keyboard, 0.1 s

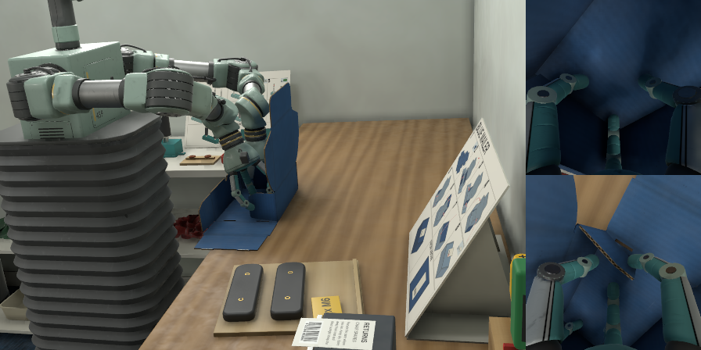R -58 537 1476, 34 92 -22, -89 38 24, 44, tips 0 -30 147, 26 15 147, -26 15 147. L -56 566 1631, 0 100 1, -43 1 -90, 74, tips 0 45 147, 38 -22 147, -40 -22 147. Base. Camera 583, -3 30 95, 100 9 0

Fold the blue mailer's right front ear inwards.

R> r3 w1 q4 x1 L> x1
